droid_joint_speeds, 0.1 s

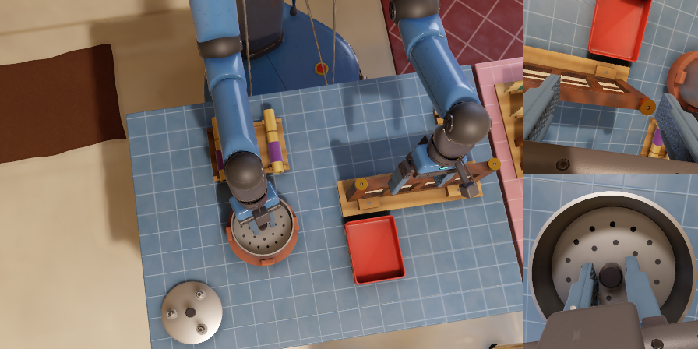R joints 18 8 104 5 -91 -13, 541 -340 126, 37 -2 -93, -5 -100 0, 29. L joints -20 39 82 12 -107 -171, 632 -31 266, 16 -28 -95, -29 -93 22, 94. Torso joints 738. Camera 697 -428 1485, -18 10 -98, 47 88 0

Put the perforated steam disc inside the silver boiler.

[0.00, 0.00, 0.00, 0.00, 0.00, 0.00, 0.60, 0.00, 0.00, 0.00, 0.00, 0.00, 0.00, 0.00, 0.000]
